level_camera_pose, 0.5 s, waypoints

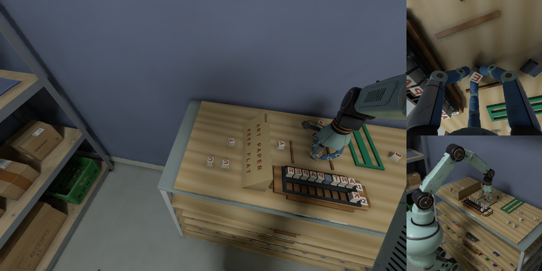R 426 590 382, 1 100 1, 86 -1 51, 24, tips 0 -17 146, 18 10 147, -19 11 147. Base. Camera 1489, 0 78 62, 100 0 0
R606647345501600501586499551024t500500500i500500500m500500500 B500500500

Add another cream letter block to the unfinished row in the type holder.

R606647345501600501586499551003t500507496i487493494m512493494
